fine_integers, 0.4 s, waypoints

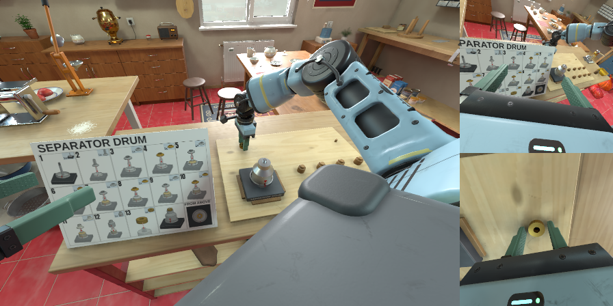R 583 -457 28, 1 0 -100, 94 -35 1, 44. L 415 55 337, 49 -79 -38, -82 -57 12, 110. Base. Head -38 44. Camera 160 -51 535, 57 -44 -69, -62 -79 0
58338,-45684,2800,25774,17878,107,4378,41502,5504,33688,19915,-9405,12395,11000,0,0,0,-6644,7664

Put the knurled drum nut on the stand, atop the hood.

58315,-45681,2772,25764,17870,117,1778,41499,5502,33677,19911,-9406,12395,11000,5,5,0,-6642,7665
